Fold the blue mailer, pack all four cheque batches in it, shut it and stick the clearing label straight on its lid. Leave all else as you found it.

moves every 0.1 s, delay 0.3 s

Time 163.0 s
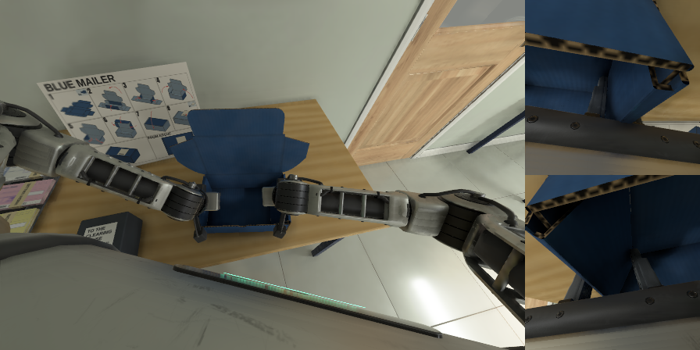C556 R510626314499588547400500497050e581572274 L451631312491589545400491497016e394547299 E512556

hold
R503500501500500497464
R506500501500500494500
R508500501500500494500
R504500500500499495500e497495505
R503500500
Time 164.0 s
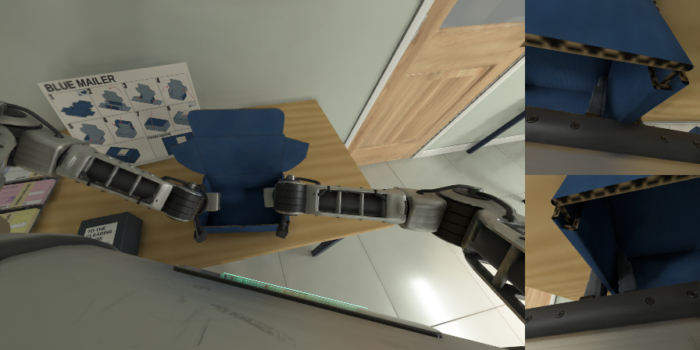C556 R513626314506588548400509496014e581571275 L451631312491589545400491497016e394547299 E512556

R500508500
R500511500
R500511500
R500511500
R500512500
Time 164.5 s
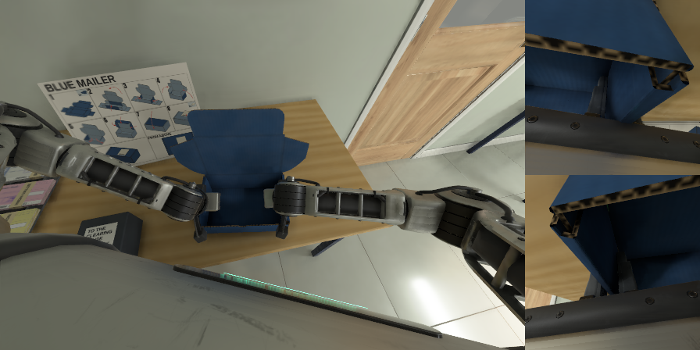C556 R513628314506588548401509496014e580571275 L451631312491589545400491497016e394547299 E512556

R500515500
R500517500
hold
hold
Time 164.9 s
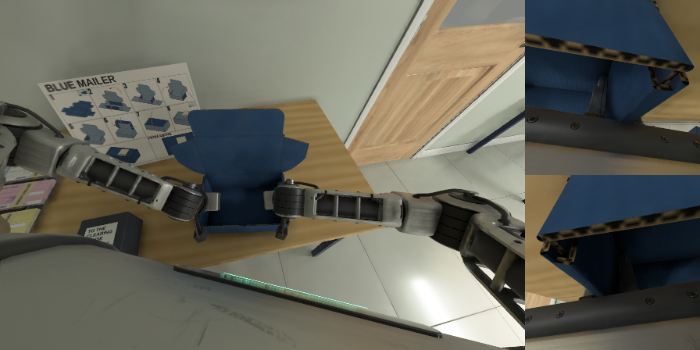C556 R513630315506588548400509497015e580573275 L451631312491589545400491497016e394547300 E512556

hold
hold
R501514502
hold
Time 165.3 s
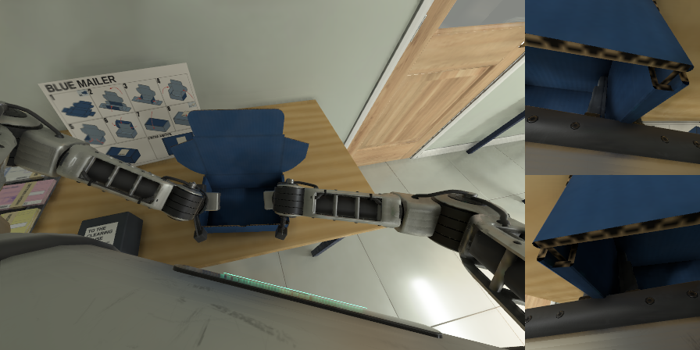C556 R513631315506589546400508497015e580573274 L451631313491589545400491497016e394547300 E512556

hold
hold
hold
hold
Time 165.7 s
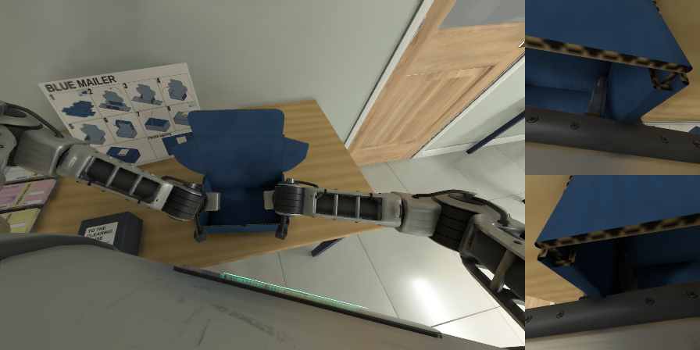C556 R513631315506589546400508496015e580573275 L451631313491589545400491497016e394547300 E512556

R501506502502500498535 L499502501502500501535
R500496501501500499500 L499496500501500500500
R499483498499500504500e507493503 L500483497499500497500e490488495
R499471493494501507500e512487503 L502471492494499493500e481477489
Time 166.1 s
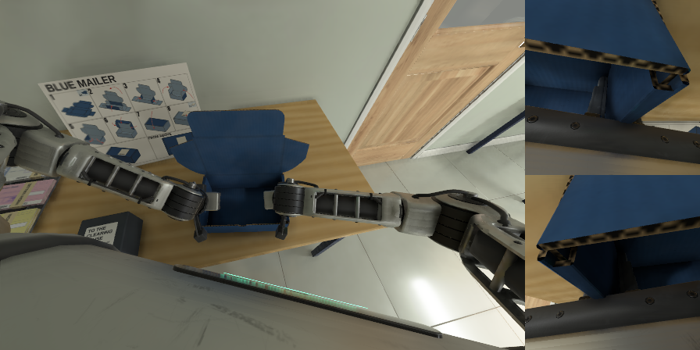C556 R513631315506589546400508496015e580573275 L451631313491589545400491497016e394547300 E512556

R499464489489501506500e509485506 L502464488489499493500e479472485
R500461487486500503500 L502462487486500495500
R504462484484500501500 L503463486484501498500
R511465482484501500500 L506466485484501500500
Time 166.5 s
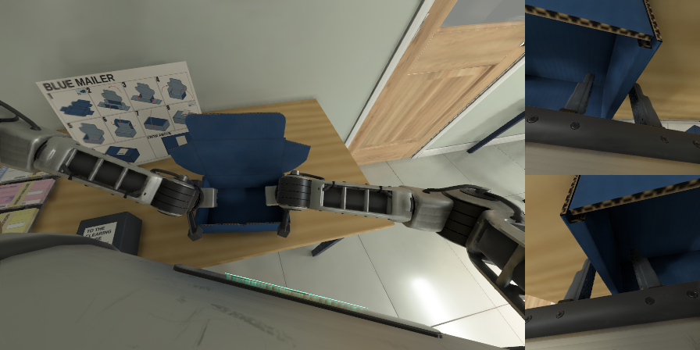C556 R513624312502591540400503497050e583570275 L451624310495591540400496497051e390541297 E512556

R526477480488504500500 L513478486488504500500
R540488479492507500500 L520491488492506500500
R548495477493508500500 L523497489494507501500
R550496477494507500500e542488466 L524499490495508501500e526498526
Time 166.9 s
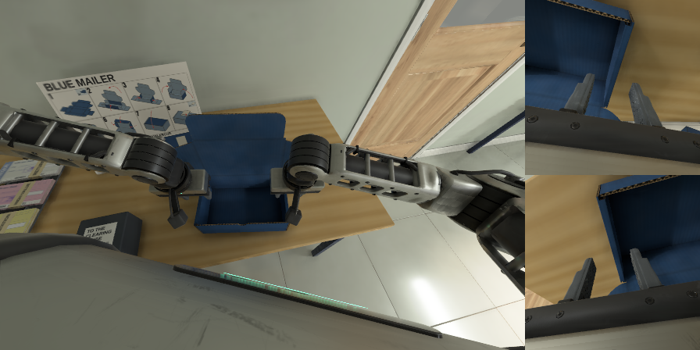C556 R515607305499598519400500497050e585563278 L453607304500598519400500497051e384531292 E512556

R551497477495507500500e542484462 L525500490495508500500
R551497477495508500500 L525500490495508500500
R550497477494508500500 L524500490495507501500
R546497479495507500500 L522499490495507501500
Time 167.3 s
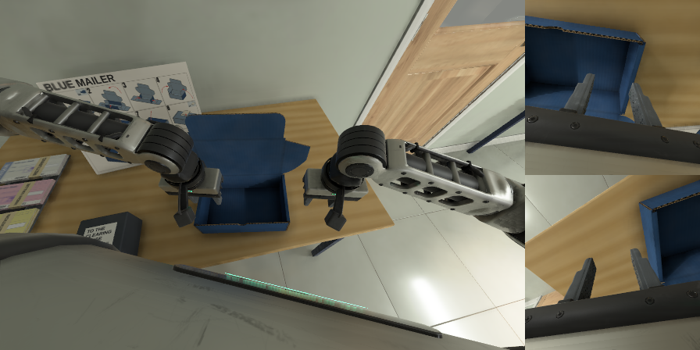C556 R535604296500600509400499508050e602560266 L462605299500600508400499508051e393530301 E512556

R529499487497505500500 L514500494
hold
R500500500 L500500500500500499500
hold
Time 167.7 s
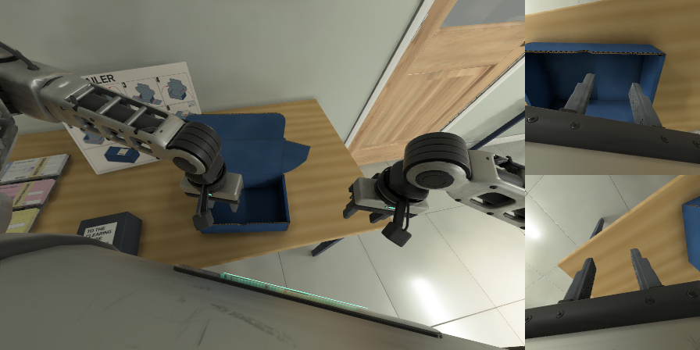C556 R556602286500600501402500519050e617552247 L473604294500600501402499519051e405531310 E512556

L500500500
B500500496
B499500488
B498500479
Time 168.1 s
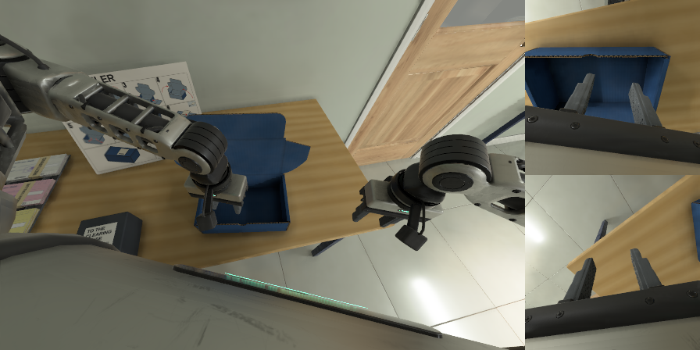C556 R559602285500600500402500521050e619550244 L474604294500600500402500521051e406531311 E512556

B497500470
B497500463
L501500500500501500500 B496500455
B495500448
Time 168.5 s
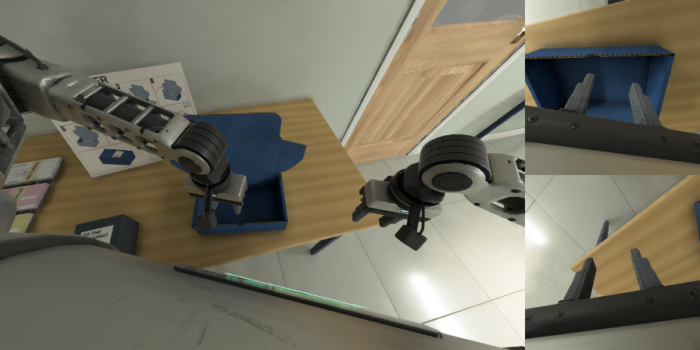C556 R559602285500600500402500521050e619550244 L474604294500600500402500521051e406531310 E512556

R501500499 B495500442
B494501436
L500501501 B494501431
B493500427
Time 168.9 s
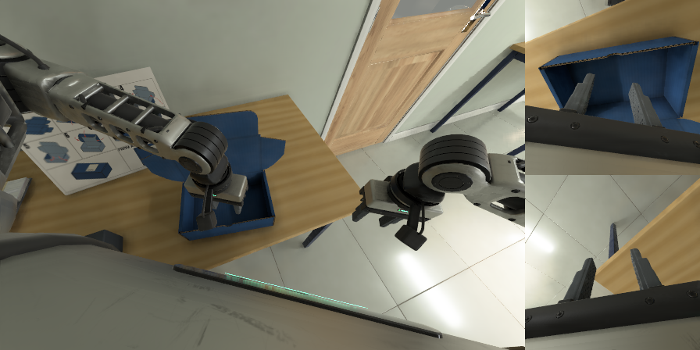C556 R559602285500600500402500521050e619550244 L474604294500600500402500521051e406531311 E512556

B493500424
B493501421
B493501419
B493500419
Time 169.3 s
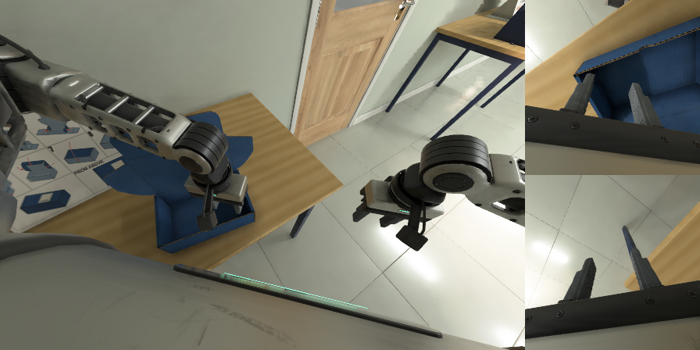C556 R559602284500600500402500521050e619550244 L474604294500600500402500521051e406531311 E512556

B493500419
B493501420
B493501423
B493501426
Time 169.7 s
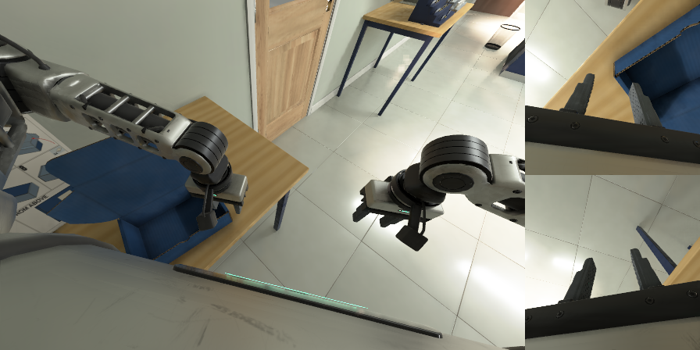C556 R559602284500600500402500521050e619550244 L474604294500600500402500521051e406531311 E512556

B494500429
B494500434
B495500440
B495500446
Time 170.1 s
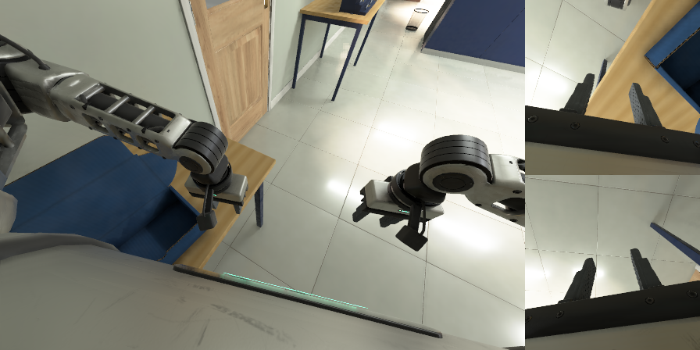C556 R559602284500600500402500521050e619550244 L474604294500600500402500521051e406531311 E512556

B496500452
B496500460
B497500468
B498500476
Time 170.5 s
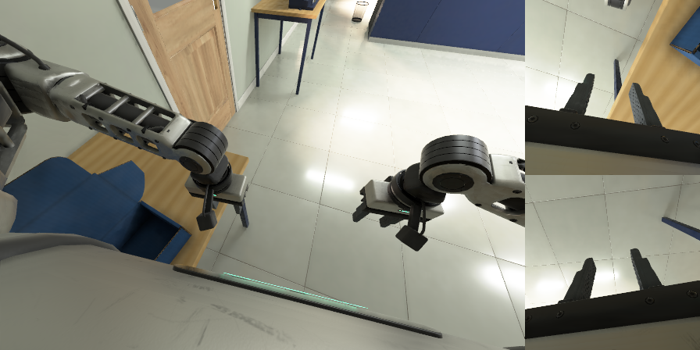C556 R559602284500600500402500521050e619550244 L474604294500600500402500521051e406531311 E512556

L499500500 B499501485
R499500501 B499500493
B496500498
B487500500
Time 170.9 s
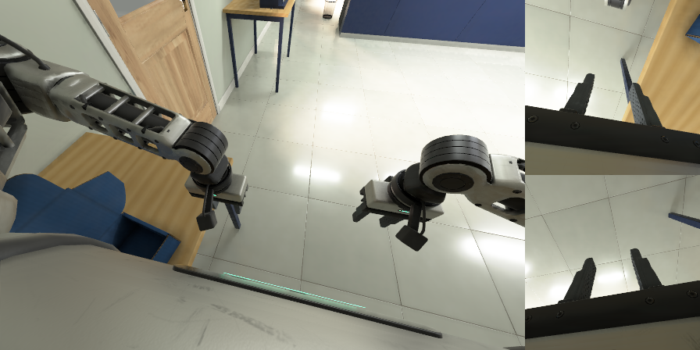C556 R559602284500600500402500521050e619550244 L474604294500600500402500521051e406531311 E512556

B475500501
B464500500
B455500500
B448500500
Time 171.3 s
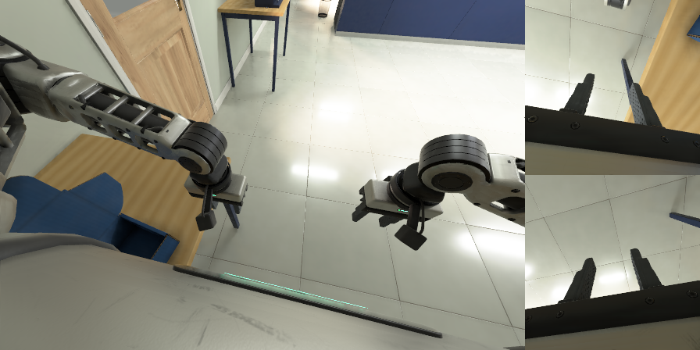C556 R559602284500600500402500521050e618550244 L474604294500600500402500521051e406531310 E512556

B442500500
B437500500
B435500500
B435500500
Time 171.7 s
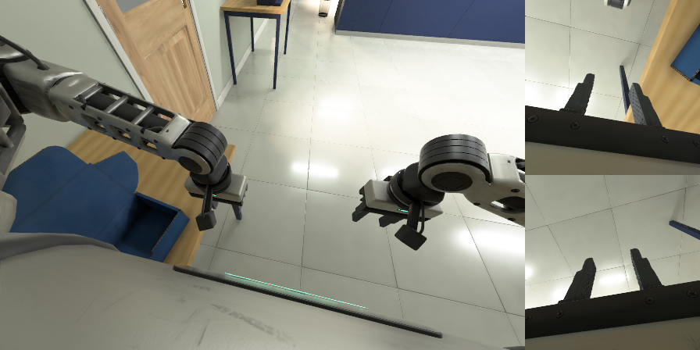C556 R559602285500600500402500521050e618550244 L474604294500600500402500521051e406531310 E512556

L500500500 B437500500
B441500500
B446500500
B453500500
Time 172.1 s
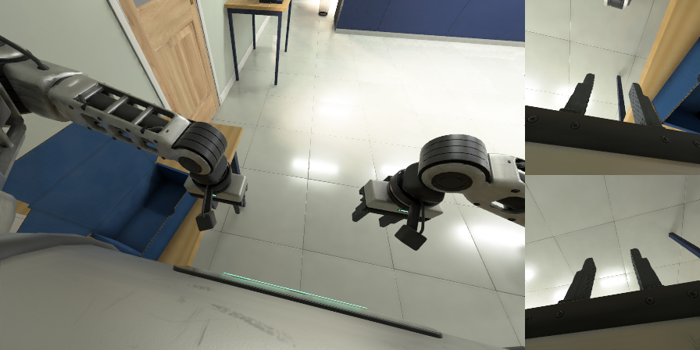C556 R559602285500600500402500521050e619550244 L474604294500600500402500521051e406531311 E512556

B462500500
B472500500
B482500500
hold
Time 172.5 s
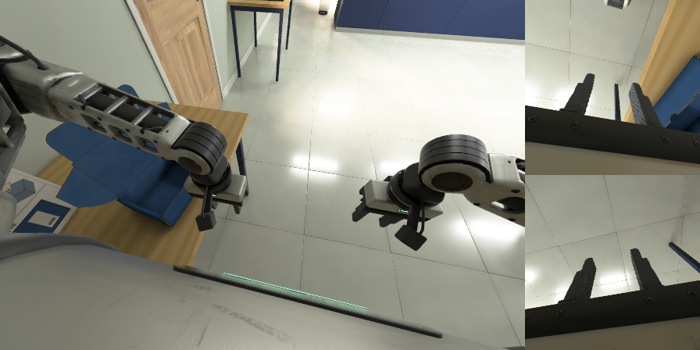C556 R559602285500600501402500521050e619550245 L474604294500600500402500521051e406531311 E512556

B500500506
B502500518
B501500532
R499500500 L499500499500499500500 B501500544
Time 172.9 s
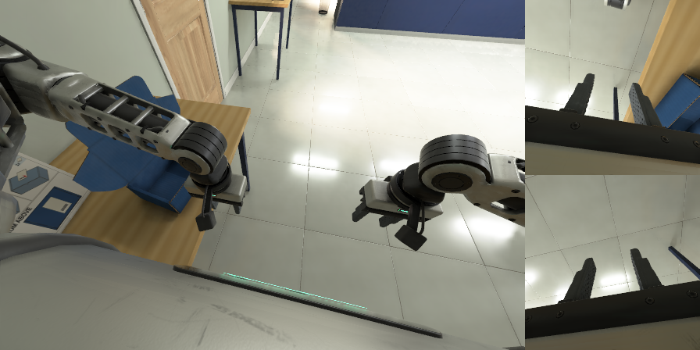C556 R559602285500600501402500521050e619550245 L474604294500600500402500521051e406531311 E512556

B501500554
B501500563
R500500500500499500500 B502500569
B502501573
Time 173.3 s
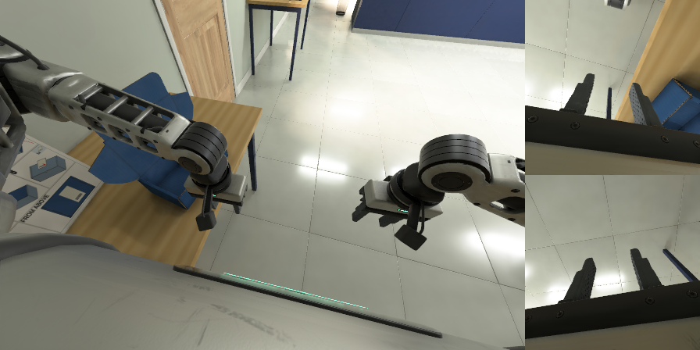C556 R559602285500600500402500521050e618550245 L474604294500600500402500521051e406531311 E512556

L499500500 B503501574
B503500574
B502500570
R500500500 B502500564
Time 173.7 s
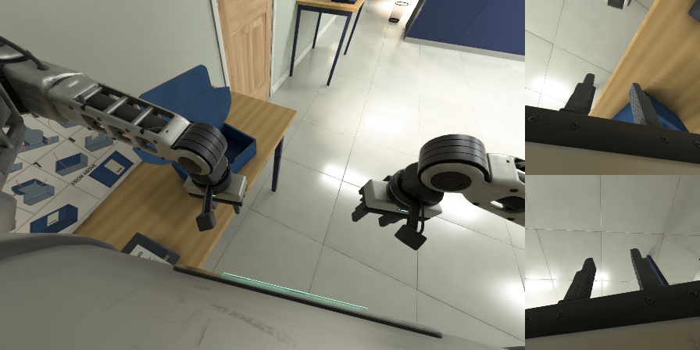C556 R559602285500600500402500520050e618550244 L474604294500600500402500520051e406531310 E512556

B502500556
L501500500 B501500547
B501500535
B501500522
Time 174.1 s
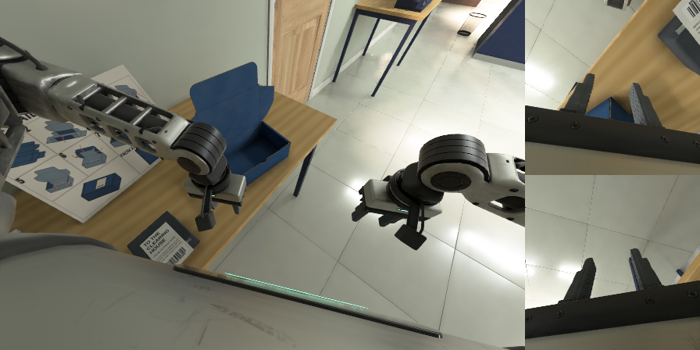C556 R559602285500600500402500520050e618550245 L473604294500600500402500520051e406531310 E512556

R501500500 B500500510
R501500499500501500500 L501500501
hold
hold
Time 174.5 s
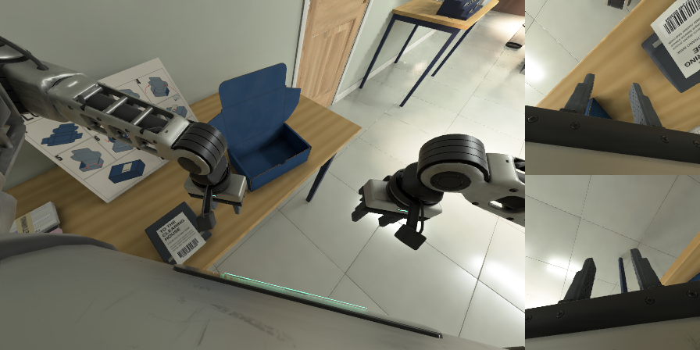C556 R559602285500600500402500520050e618551245 L474604294500600500402500521051e406531311 E512556

L500500500
hold
hold
L475500507500504500540
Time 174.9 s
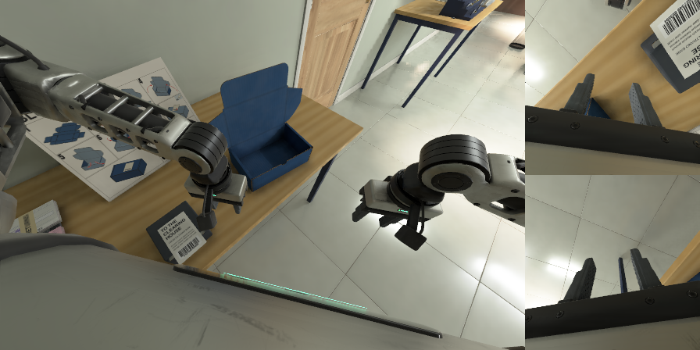C556 R559602285500600500402500521050e619550244 L474604294500600500402500520051e406531310 E512556

L450500513500508500540
L441500514500509500540
L442501514500509500518
L442501510500509501500
L442501505500510501500
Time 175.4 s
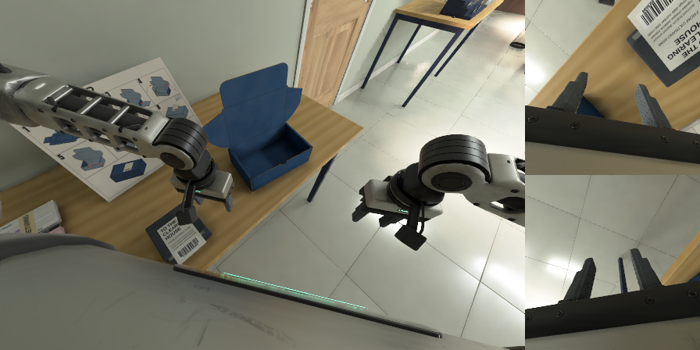C556 R559602285500600500402500521050e618550244 L463604296500600500403500526084e394530302 E512556

L443501498500510501500
L444501491500510501500
L445501483500511500500e488505423
L445502477500511500500e497506422
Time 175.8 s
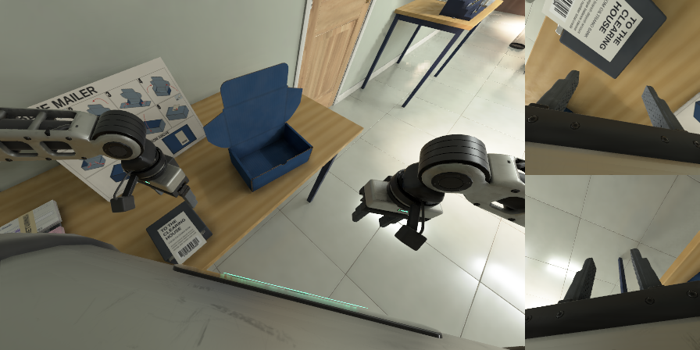C556 R559602285500600500402500521050e619550244 L438604301500600500408500540091e374529275 E512556

L448503472500511501500
L452503468500510501500
L455503463500509501500e518491437
L459503459500508501500e522489440
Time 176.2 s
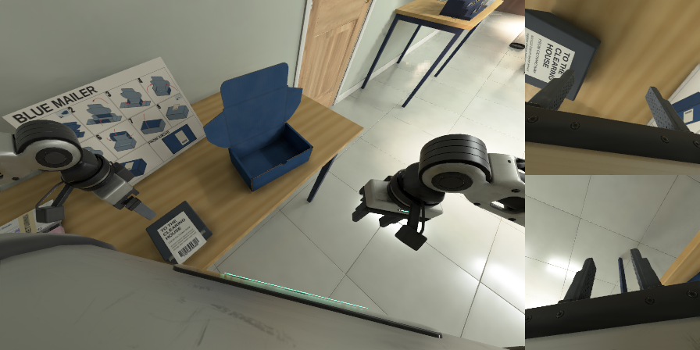C556 R559602285500600500402500521050e619550244 L413605294501600500416501554102e368531241 E512556

L463504455500507500500e526479449
L467505452500507500500e525461463
L473505449500506501500e524448476
L478505447500505501500e521442492
